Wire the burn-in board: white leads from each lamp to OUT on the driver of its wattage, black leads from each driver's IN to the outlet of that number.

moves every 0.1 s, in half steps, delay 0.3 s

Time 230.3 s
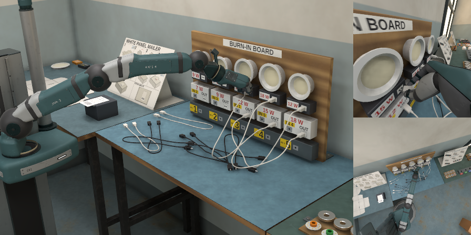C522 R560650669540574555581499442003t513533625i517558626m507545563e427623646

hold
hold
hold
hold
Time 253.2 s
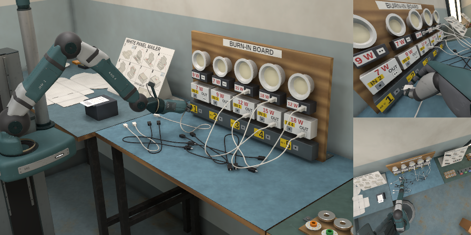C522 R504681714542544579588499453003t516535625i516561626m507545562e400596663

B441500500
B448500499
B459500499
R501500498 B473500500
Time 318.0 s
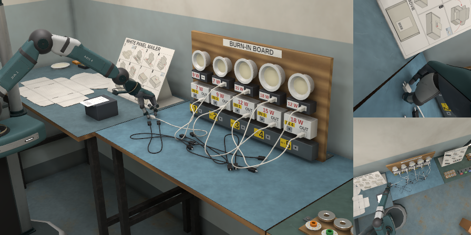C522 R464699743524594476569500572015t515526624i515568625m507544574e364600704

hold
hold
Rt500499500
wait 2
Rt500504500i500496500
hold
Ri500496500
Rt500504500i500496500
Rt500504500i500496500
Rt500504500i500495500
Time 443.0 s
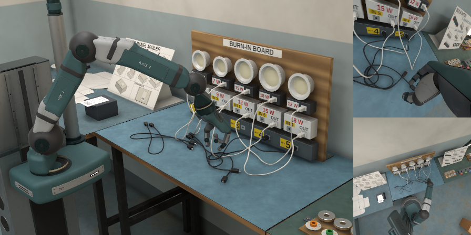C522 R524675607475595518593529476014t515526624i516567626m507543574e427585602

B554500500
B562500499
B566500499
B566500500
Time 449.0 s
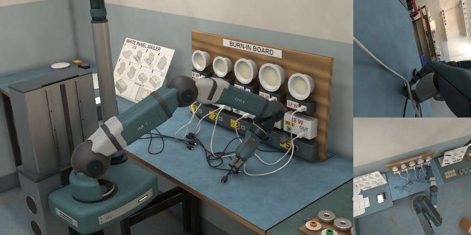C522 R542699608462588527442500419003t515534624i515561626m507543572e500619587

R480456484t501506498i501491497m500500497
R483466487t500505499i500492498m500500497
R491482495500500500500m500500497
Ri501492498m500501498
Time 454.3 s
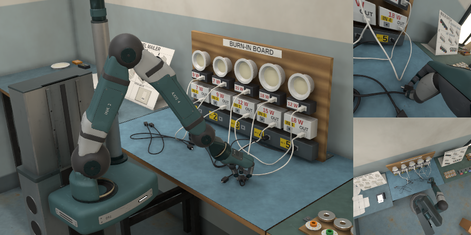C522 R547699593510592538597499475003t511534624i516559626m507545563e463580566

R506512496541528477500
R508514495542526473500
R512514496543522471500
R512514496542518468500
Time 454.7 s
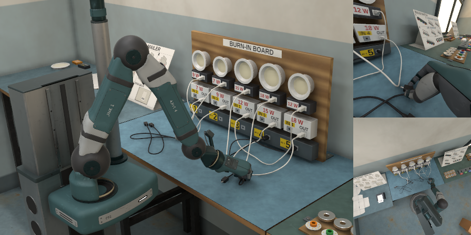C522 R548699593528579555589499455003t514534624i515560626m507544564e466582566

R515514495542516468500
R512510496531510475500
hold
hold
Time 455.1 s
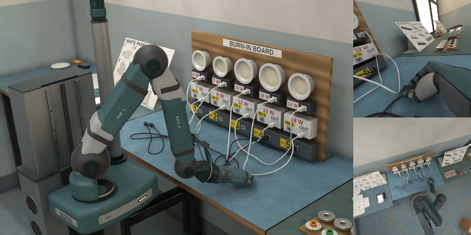C522 R550700593553549569580499440004t516533624i516559626m507544564e479590569

R504502500501500498500
hold
hold
R503502499
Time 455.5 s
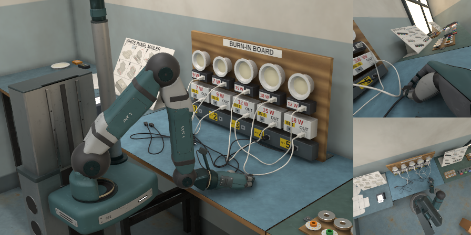C522 R551700593559537572578499437004t517532625i516559626m507545564e487596570

R503498499t499514496i502486495
R503478499t500520493i504480492
R503454499t500521493i504479492
R501440498t500515496i502485495m500500499
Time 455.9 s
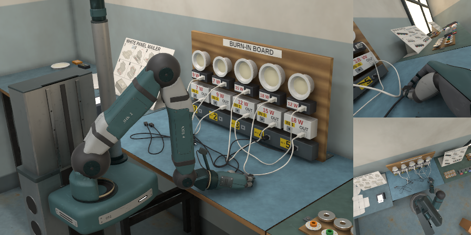C522 R552700593559537572578499437004t517532625i516559626m507545564e487597570

R498442499t501510497i499490496
R500462500
hold
hold
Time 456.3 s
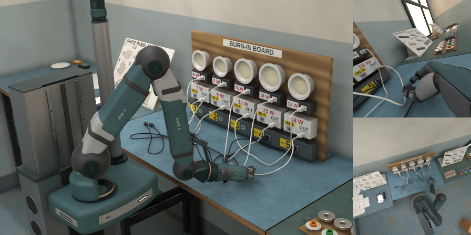C522 R552691593559537572578499437003t514533625i518558626m507545564e480591569

hold
hold
hold
B497500500
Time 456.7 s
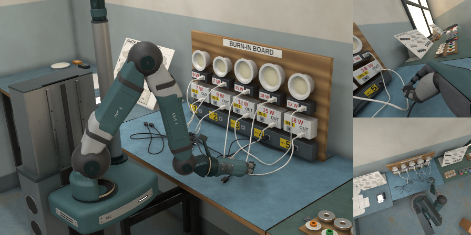C522 R552688593559537572578499437004t514533624i517558626m507545563e475587568

Rt501511498 B489500500
B479500500
B468500500
B458500500
B450500499
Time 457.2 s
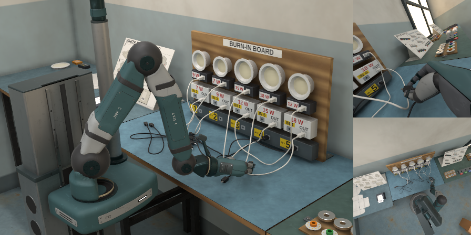C522 R552688593559537572578499437004t514533624i517558626m507545563e474587569

B443500499
B437500499
B432500499
B429500499
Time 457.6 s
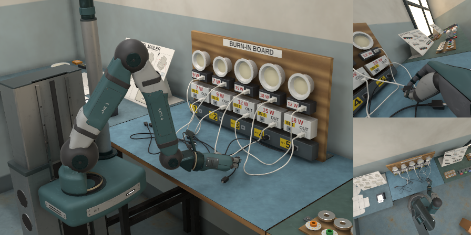C522 R539688605559537572578499437004t514533625i517558626m507545563e462587580

B428500499
Rt501511497 B428500499
B430500499
B433500499
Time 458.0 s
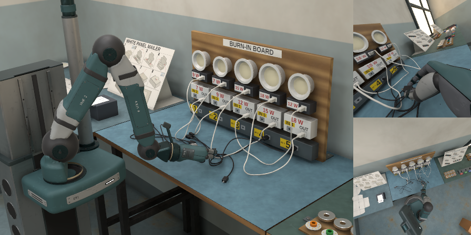C522 R520688624559537572577499437004t514533625i517558626m507545563e443587599

B439500500
B445500500
B453500500
B462500499
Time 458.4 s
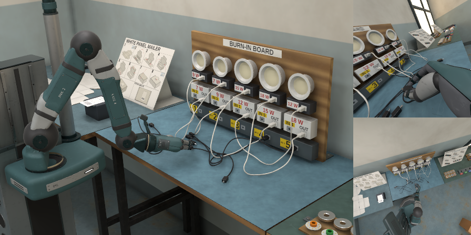C522 R500688644559537571577499437004t513533625i517558626m507545563e423587619

B472500499
B482500500
B492500500
hold
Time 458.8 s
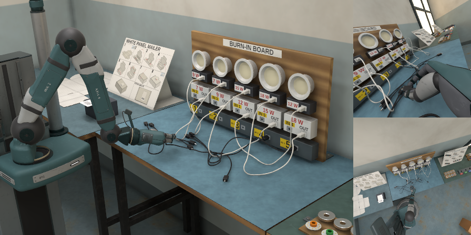C522 R486688658560537571577499436004t513533625i517558626m507545563e409587633

hold
hold
hold
R532486471503508510500
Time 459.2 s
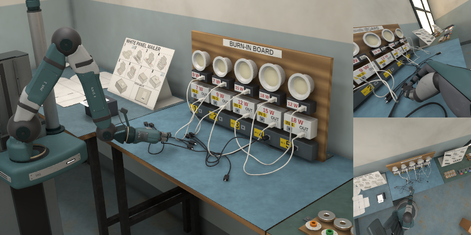C522 R482688662560537571577499436004t513533625i517558626m507545563e405587637

R563470440506518519500
R579460425506522524500t501512496i501489497
R580462423505522525500t502514495i502487496
R580462421505520525500t502516495i502485495
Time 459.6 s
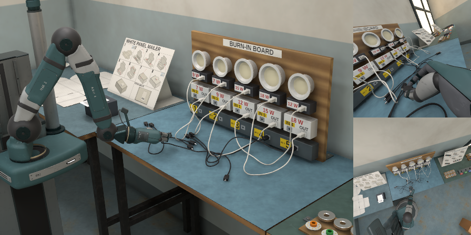C522 R485688660560538570576501435004t513533625i517558626m507545563e404586636

R580462421506520524500t502517494i502482493
R584462424507520522500t503518494i502481493
R589464433507518522500t504520493i504479492
R600470456506512517500
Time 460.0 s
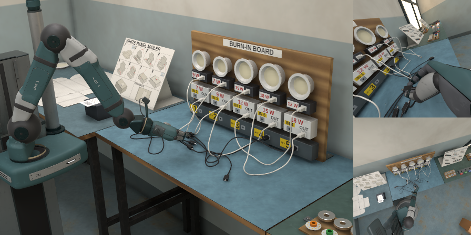C522 R501680645563545563564516425003t512534624i517559626m507544563e398582630

R606476484504504512500
R609486511502498507500i497481492
R605490528499494502500
R597496538501494498500
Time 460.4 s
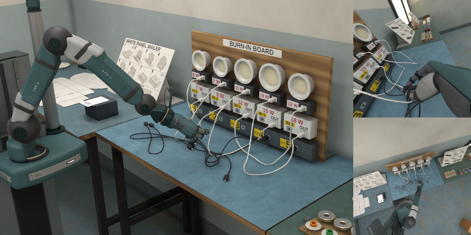C522 R520673633562552559552529420001t511535624i522557626m507544563e402585627

R589500542501494498500t508519494i502479491m500501499
R579506540499494497500
R570510536499494497500
R561514536501494498500
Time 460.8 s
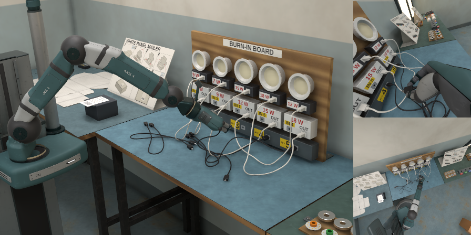C522 R539671637559554560552531421002t508534624i517558626m507544563e415594628

R556514533501496498500
R550514531501496498500
R545512529501496498500
R536506524
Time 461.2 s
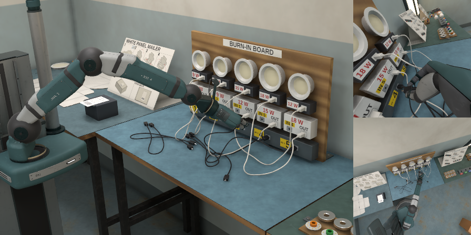C522 R556672646557553563556531423003t510533624i516557626m507545562e426605631

R525502518501498498500
R514500509t507518494i503482493
Rt506513497i502488496
Rt505511497i501489496
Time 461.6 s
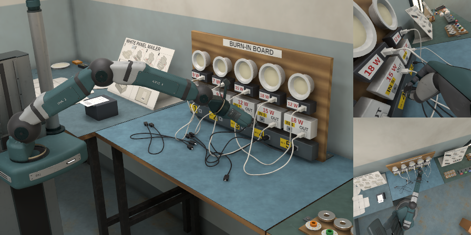C522 R565675652555553564558531425003t510533624i516557626m507545562e433615633

hold
hold
hold
hold
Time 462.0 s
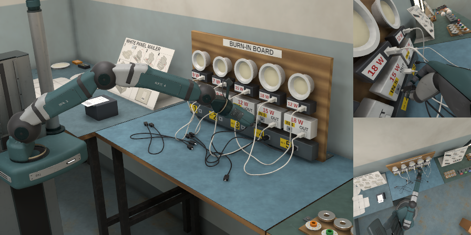C522 R567675654555553565559531425004t512533625i517558626m507545562e434617634

hold
hold
hold
hold
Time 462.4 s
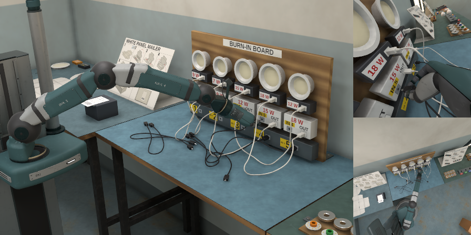C522 R567675654555553565559531425004t513533625i516558626m507545562e434617634

R503496503501500498500
R507494505501500496500
R507496505
R506500502
R505500504
R505500504
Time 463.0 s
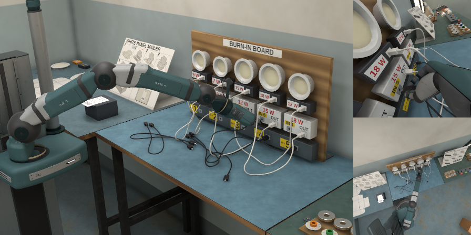C522 R568674654556551565559530425004t513533625i516558626m507545562e435618634

R505498504
R503498503
R503498503
R503500503
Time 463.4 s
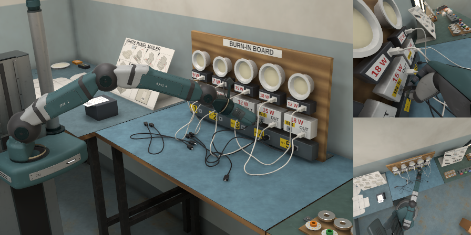C522 R569674655556551565559530425004t513533625i516558626m507545562e435619634

hold
R499502502500500500500
Rt504513497i502487496
R500500500t503511498i501489497
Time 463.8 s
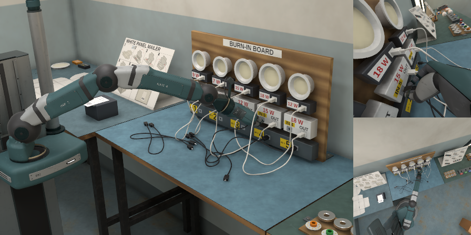C522 R570674656556551565559530425004t512533625i516558626m507545562e436620635

hold
Rt503512497i502487496
Rt504514495i503485494
Rt504516495i503483494
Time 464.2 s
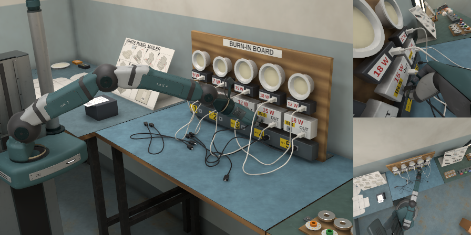C522 R569674656556551565559530426003t513534625i516557626m507545562e436620635

Rt504518494i503482493
Rt504520493i503480492
Rt504525491i504476489
R502502501t505529488i505471486
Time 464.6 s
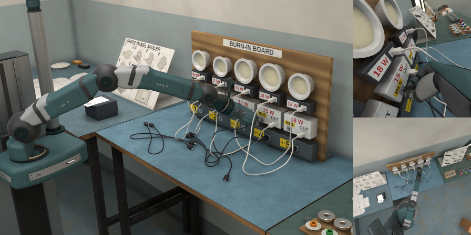C522 R570674656556551565559530425003t513533625i516558626m507545562e436620635

R503502499t504522492i503478490
R501502498t505518494i503482493
Rt506521493i501479491
R498500506t507524491i498477489
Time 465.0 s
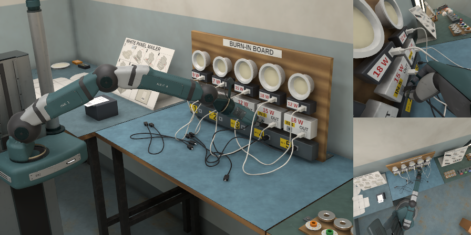C522 R570674655556551565559530425003t512534625i517557626m507545562e436620635

R498498512t506522492i501477490
R498500512500498500500t505519494i503482493
R498500512t505521492i503479491
R499502515t506524491i503475489
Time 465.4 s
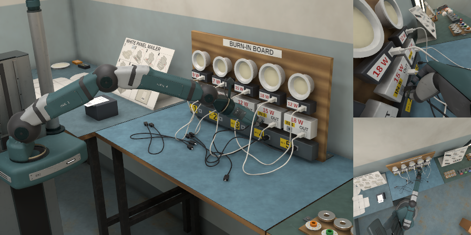C522 R570674656556551565559530425003t511533625i516557626m507545562e436620635

R499502515t505527489i505472487
Rt505529488i506469485
Rt505532486i507467483
hold
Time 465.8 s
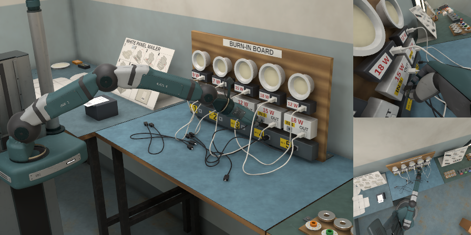C522 R569674656556551566560530426003t513534624i516559626m507545562e436620635

hold
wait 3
R506502517500498500500
R511502523t504531486i507466483
R512504526
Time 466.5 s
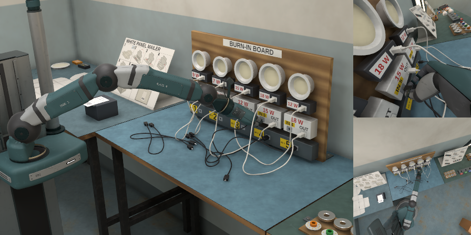C522 R569675657555551566560531426003t513534624i516559626m507545562e436620635

R510502525
R507502522
R504502518500498500500
R506504519
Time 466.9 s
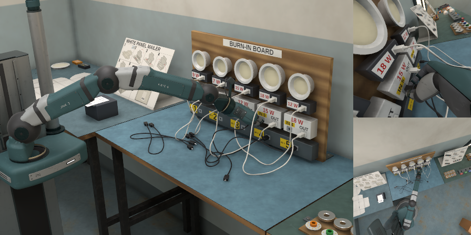C522 R570675658555551566560531426002t511536624i515560627m507545562e436622635

R508504520
R507504522t508530486
hold
R506504524
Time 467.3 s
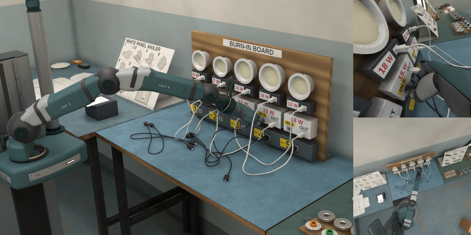C522 R571675658555551566560531426002t511536624i515560627m507545562e437623636

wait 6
R505502517t504515495i503481493
R504502512t500499500i500499500
R502500507t500498500i500502500
R499500502t501495500i500503499
R496498499500500500500t502489500i500508498m500500502
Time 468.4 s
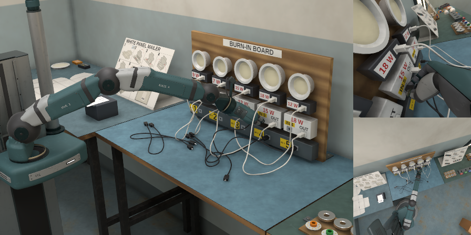C522 R571675659555551566560531426001t510537623i515561627m507545562e437623636

R493494489500502500500t503491501i500507498m500497504
R490488481t503495501m500499505
R483482477501502498500t503499501i500499500m499498508
R467476473500504500500m499500506
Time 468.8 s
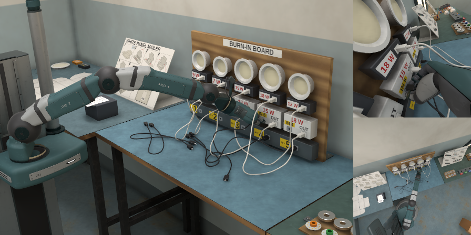C522 R571674659555551566560531426007t511533623i515565627m507545562e437622636

R452468467500504500500i500497500m499500506
R432460460500504500500m500500502
R418458457500506500500m500500502
R408462455500506500500m500501501
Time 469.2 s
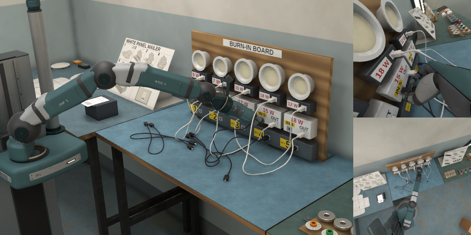C522 R567671654556551565559531425015t514526625i515570625m506543571e433615634

R404470454499506502500
R405478450499508502500
R404480447499508502500
R404484447499508502500
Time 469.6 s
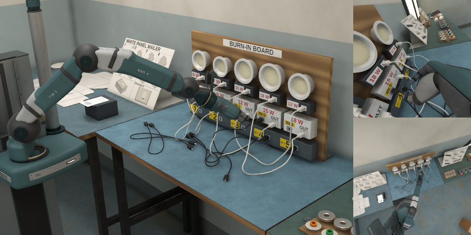C522 R551663645560550563556530423014t515526625i515569625m506543573e420598630

R410486450499508502500
R443490468499506502500
R479496488
hold
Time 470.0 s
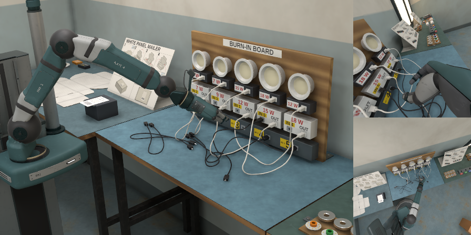C522 R534659635562551560552530420015t515526625i515569625m506544574e404586627

hold
hold
B507500500
B521500500
